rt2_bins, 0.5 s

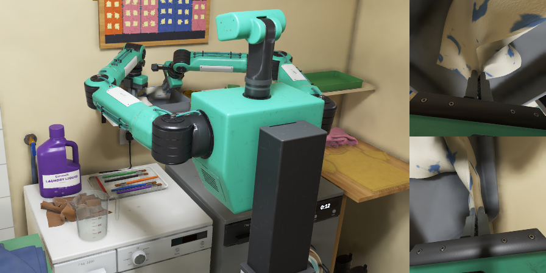R 807 -63 397, 71 2 -70, 70 -1 71, 3. L 780 92 356, 8 1 -100, -81 -59 -7, 3. Base. Camera -1011 776 991, 80 -46 -38, -48 -88 5

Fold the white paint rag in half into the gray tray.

0 130 127 141 126 153 128 255 138 135 158 142 100 76 252 128 128 128
